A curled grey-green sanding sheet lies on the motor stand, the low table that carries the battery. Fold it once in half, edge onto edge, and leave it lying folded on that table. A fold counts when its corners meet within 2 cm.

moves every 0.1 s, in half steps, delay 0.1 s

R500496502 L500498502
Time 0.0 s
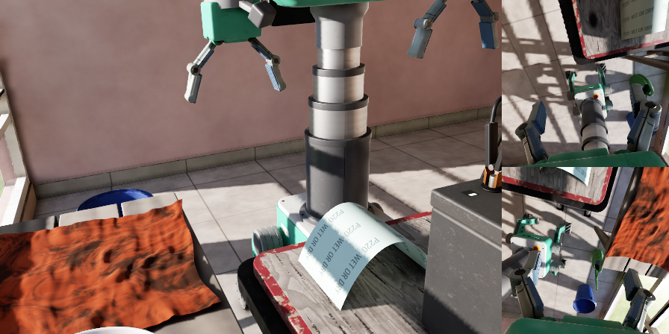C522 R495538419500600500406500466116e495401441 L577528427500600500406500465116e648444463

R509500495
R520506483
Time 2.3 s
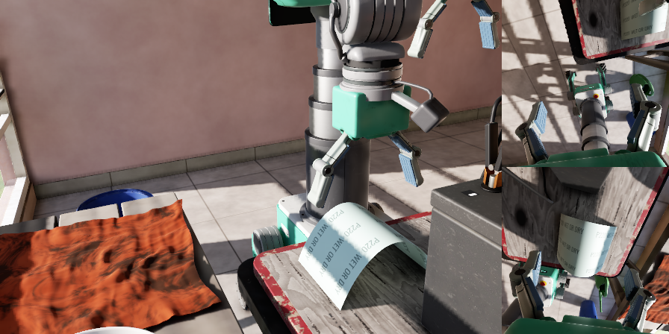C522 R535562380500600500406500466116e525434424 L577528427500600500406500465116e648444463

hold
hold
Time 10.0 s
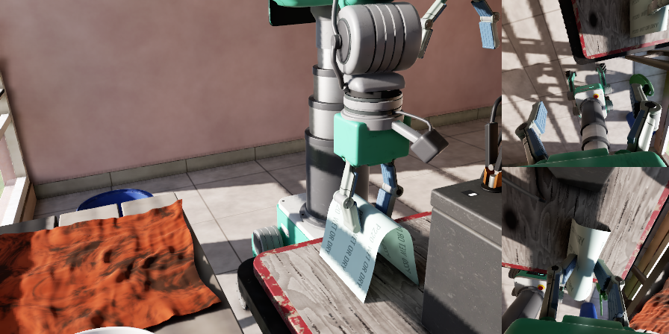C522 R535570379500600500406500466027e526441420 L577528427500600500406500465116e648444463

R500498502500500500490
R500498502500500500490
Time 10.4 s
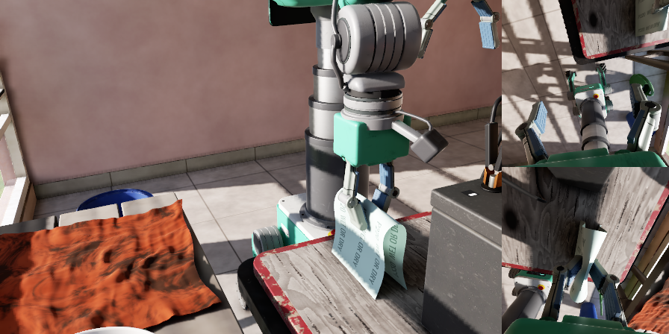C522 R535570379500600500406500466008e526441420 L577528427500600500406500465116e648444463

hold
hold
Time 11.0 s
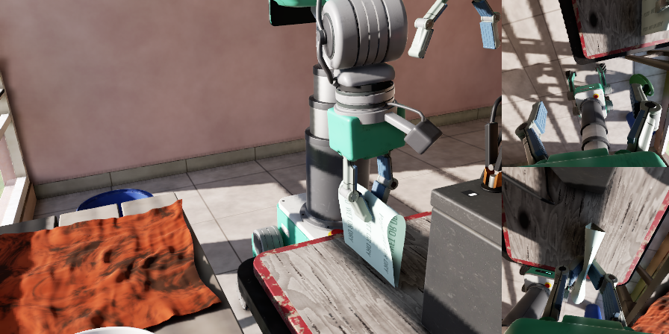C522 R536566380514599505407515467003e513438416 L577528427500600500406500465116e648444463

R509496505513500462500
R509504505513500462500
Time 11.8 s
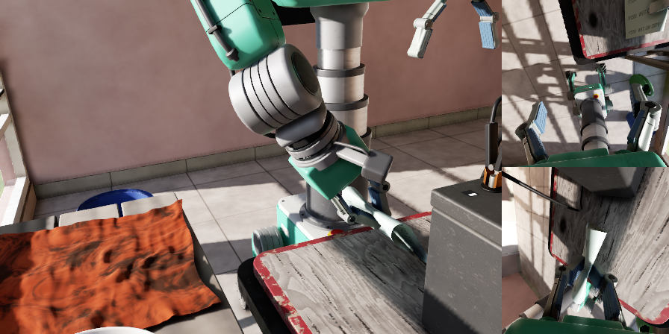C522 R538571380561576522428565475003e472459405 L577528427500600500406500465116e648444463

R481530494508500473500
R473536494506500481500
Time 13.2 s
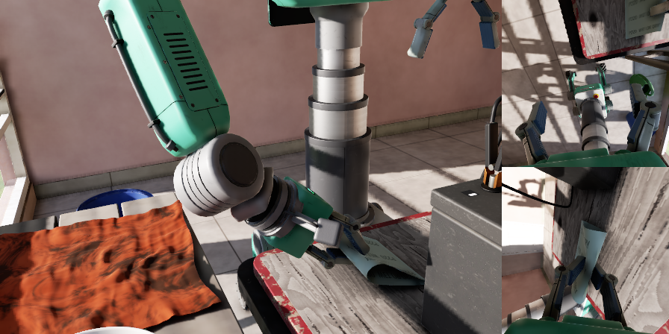C522 R531581378573563526441578479014e463477405 L577528427500600500406500465116e648444463

hold
R500496502500500500514
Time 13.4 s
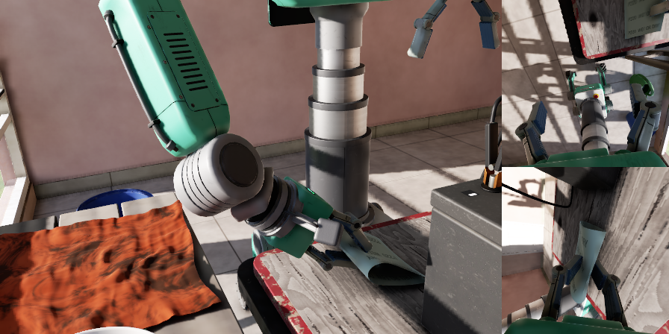C522 R531581378573563526441578479013e463477405 L577528427500600500406500465116e648444463

R498496502
R494494501500500500508
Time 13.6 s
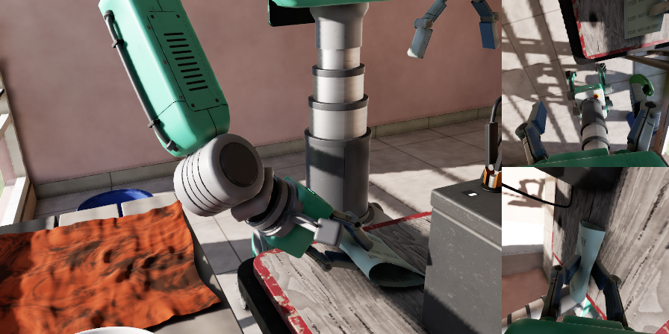C522 R531581378573563526441578479028e463477405 L577528427500600500406500465116e648444463

R481490496498500500500
R468486490496498501507
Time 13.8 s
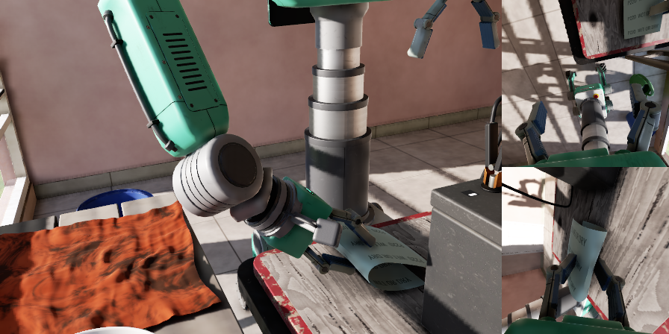C522 R530581378573563526441578479035e463477406 L577528427500600500406500465116e648444463

R462482489496496503500
R462480491496492503500
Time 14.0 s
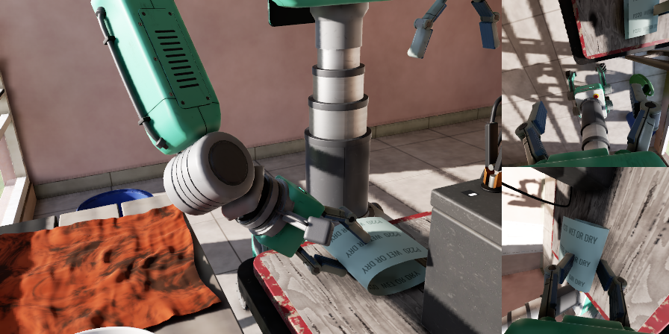C522 R527580377573563526441578478042e461476406 L577528427500600500406500465116e648444463

R471478496491482505500
R480478501483472508497
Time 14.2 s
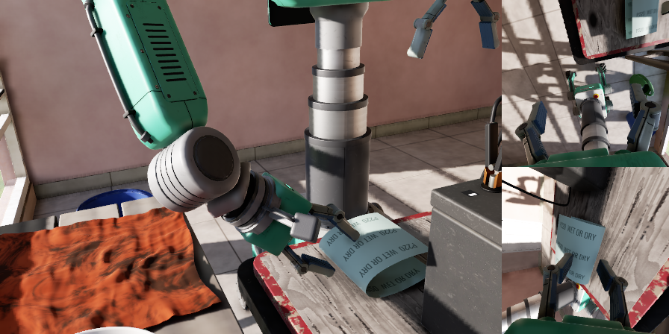C522 R523578375572564527441577476042e460475406 L577528427500600500406500465116e648444463

R493474505479468511500
R495476509479466511495
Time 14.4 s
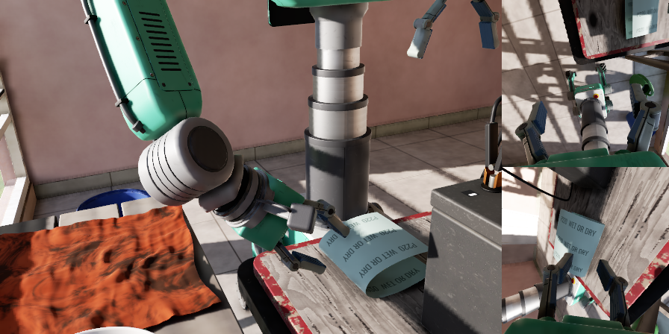C522 R521576375566569530442572463042e462470406 L577528427500600500406500465116e648444463

R495476509479466511500
R495476507479466511500
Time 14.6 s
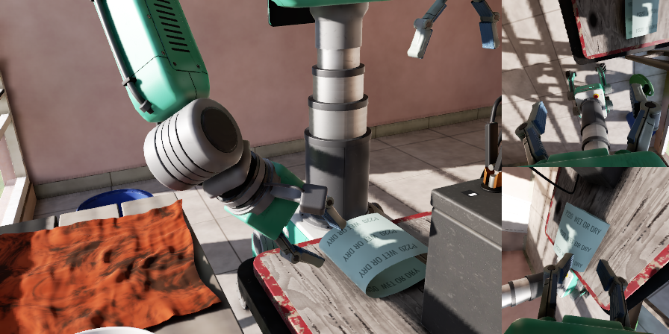C522 R520574376562572532443568454037e463468406 L577528427500600500406500465116e648444463

R497476506479466511500
R499478506479466511496
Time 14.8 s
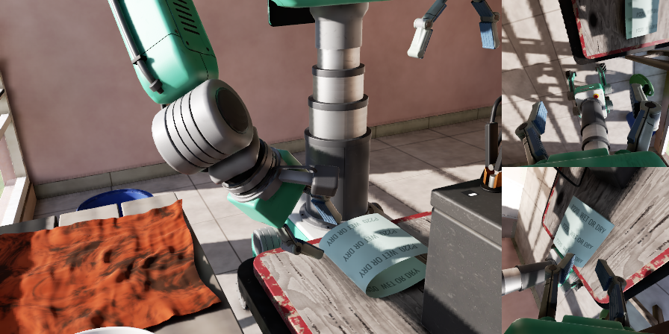C522 R520571376553578533448561440037e466462406 L577528427500600500406500465116e648444463

R501482506481466509500
R501486504481466509500
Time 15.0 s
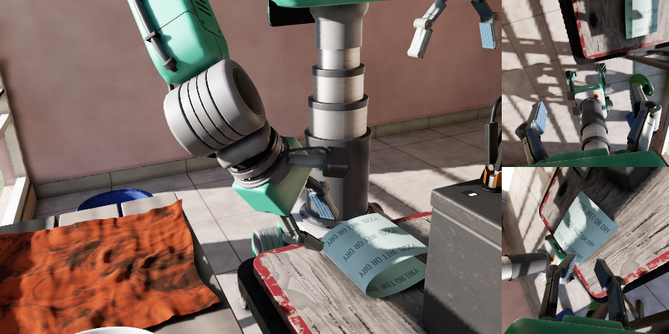C522 R520570377546582534454555430033e469458406 L577528427500600500406500465116e648444463

R503488504479466511500
R504490503479466511496
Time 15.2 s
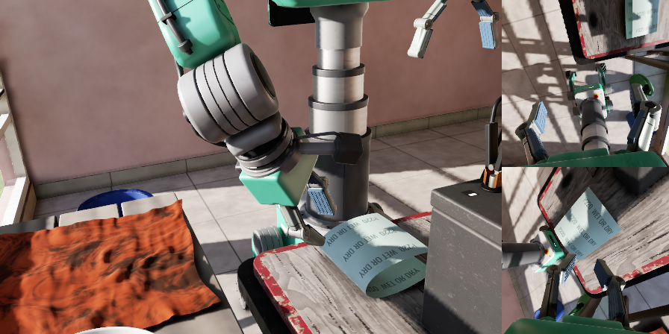C522 R519569377542585534460550423033e470457406 L577528427500600500406500465116e648444463

R504492501479466511500
R506494501479466511497
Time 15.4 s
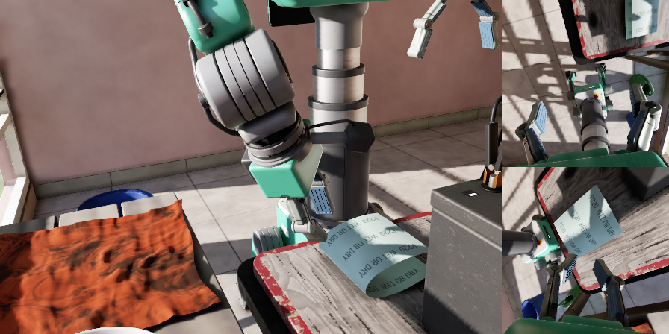C522 R520568377533589531470541414029e475453406 L577528427500600500406500465116e648444463

R508494499479466511500
R508496499479466511500
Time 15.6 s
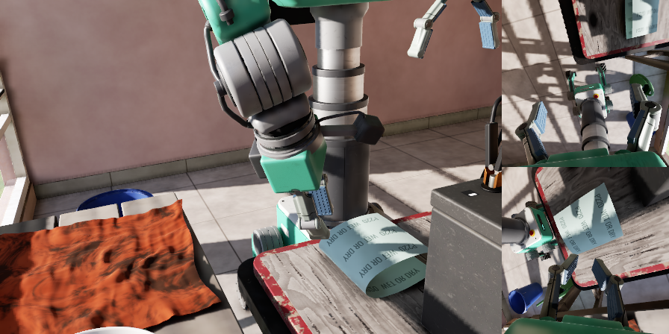C522 R520568377527592529477535409026e477451407 L577528427500600500406500465116e648444463

R506496499479466509500
R508496499479466509496
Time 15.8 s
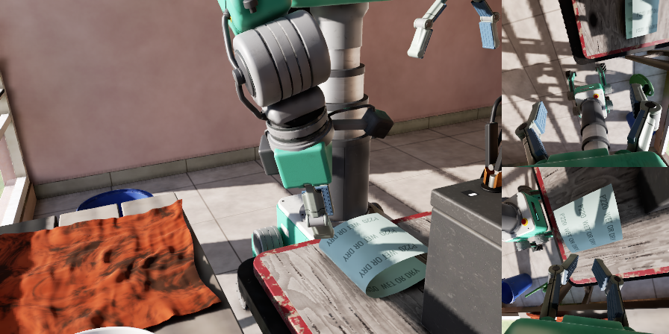C522 R521568376519595524490526404026e483448407 L577528427500600500406500465116e648444463

R506496501479468511500
R508496499479468511500
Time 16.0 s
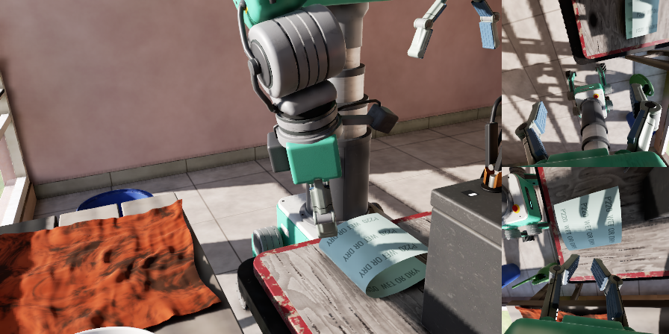C522 R522568376514597519501519402022e487445408 L577528427500600500406500465116e648444463

R508496499479466511500
R508496499479466509495
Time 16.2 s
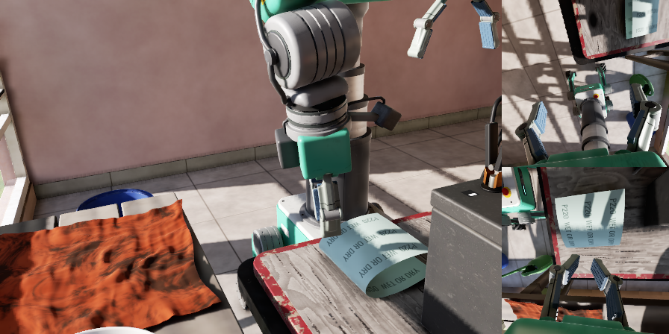C522 R523568376508599513512512401022e492443409 L577528427500600500406500465116e648444463

R506494499479468509500
R506494499483472508500
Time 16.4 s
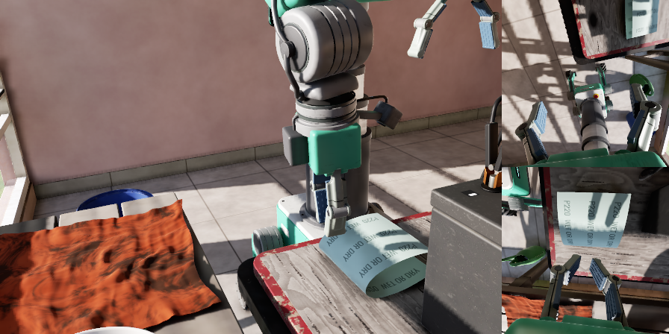C522 R523568376504600506523505403017e496441411 L577528427500600500406500465116e648444463

R504496501489482506500
hold
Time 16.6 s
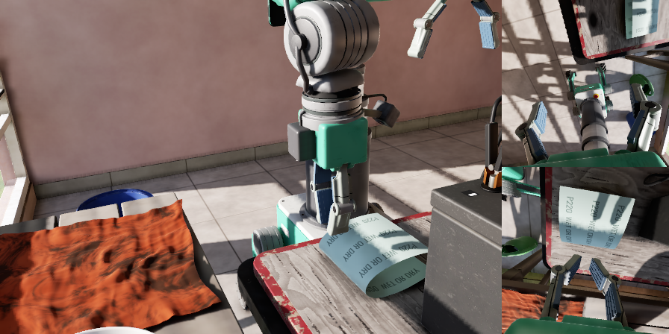C522 R524568375501600502531501405017e498440411 L577528427500600500406500465116e648444463

hold
hold
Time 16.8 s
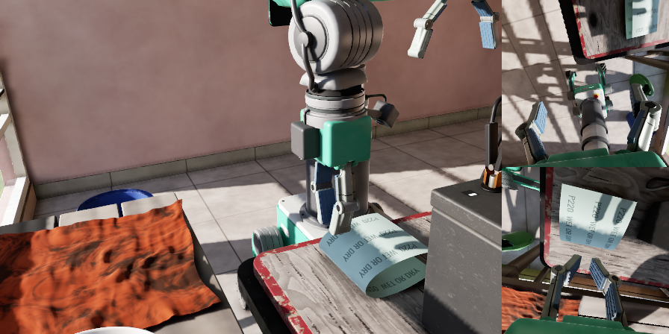C522 R524568375500600500534500406017e500440412 L577528427500600500406500465116e648444463

R508514503500498502500
R519532506500496502500
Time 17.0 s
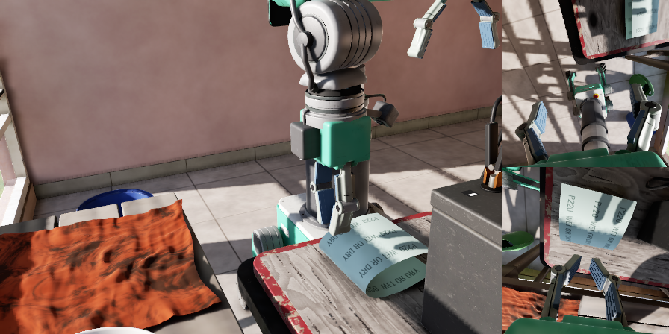C522 R524568375500600500533500406017e501440411 L577528427500600500406500465116e648444463

R521548507500494500500
R517552506500496500500
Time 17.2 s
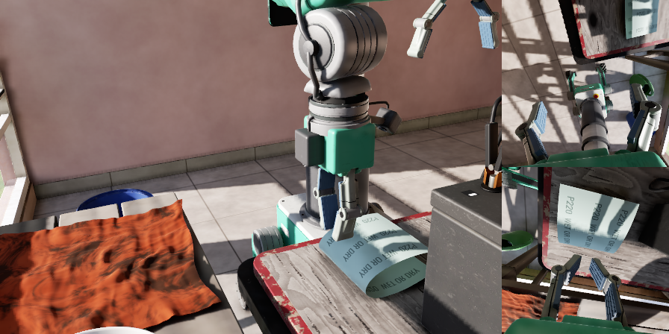C522 R526572376500600500535500406017e503445410 L577528427500600500406500465116e648444463

R509552505
R504546503
